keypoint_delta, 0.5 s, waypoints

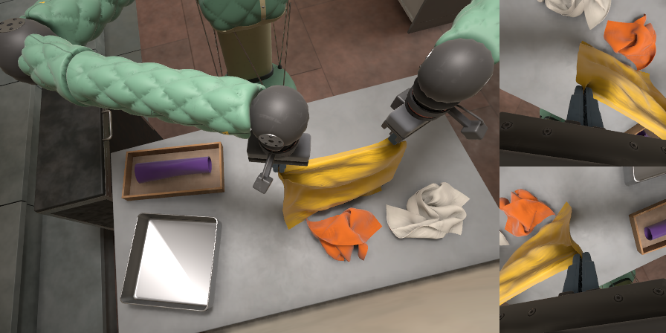R 7 561 208, 0 100 0, -99 0 12, 2. L 262 560 266, 0 100 -1, -84 0 -54, 2. Base. Camera 830, -9 93 35, 99 10 0

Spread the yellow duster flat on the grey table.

R484546567494499501503499500 L486547566504499505496499500
